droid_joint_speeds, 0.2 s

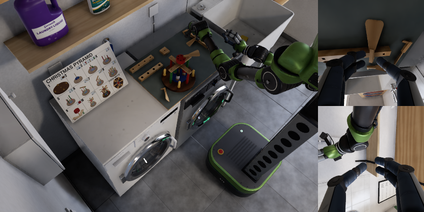R joints -22 -21 126 -25 -29 11, 527 -71 1108, 84 30 46, -50 10 86, 17, tips 0 -17 145, 12 16 146, -12 16 146. L joints -20 39 58 8 -45 -160, 751 -85 928, 10 -41 -91, 99 -7 15, 22, tips 0 20 145, 12 -20 147, -12 -19 147. Torso joints 639. Base. Camera -33 1015 2198, 37 -36 -86, -68 -73 1

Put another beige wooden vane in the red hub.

[-0.01, 0.00, 0.00, -0.01, 0.00, 0.01, 0.87, 0.000, 0.000, 0.000, 0.000, 0.000, 0.000, 0.000, 0.000, 0.000, -0.05, 0.10, -0.37, -0.06, 0.28, 0.05, 0.82, 0.000, 0.000, 0.000, 0.000, 0.000, 0.000, 0.000, 0.000, 0.000, 0.000, 0.000, 0.000, 0.00]
